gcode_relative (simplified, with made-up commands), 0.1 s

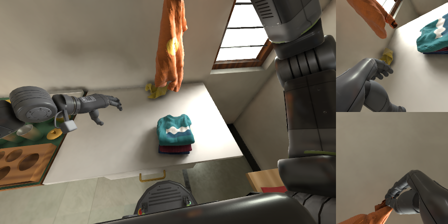R 574 -79 1411, 85 5 -53, 43 52 74, 0, tips 15 43 125, 22 52 126, 8 54 126, -13 47 121, -28 49 110. L 418 191 1001, 18 -8 -98, -64 75 -17, 80, tips 15 1 124, 21 -94 125, 4 -95 125, -13 -94 122, -28 -96 107. Base. Head -8 48. Camera 88 -10 1382, 63 -9 -77, -14 -99 1

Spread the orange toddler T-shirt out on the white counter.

T2 G91 G1 X0.0 Y0.0 Z0.0 A0.0 B0.0 C0.0 S79.9
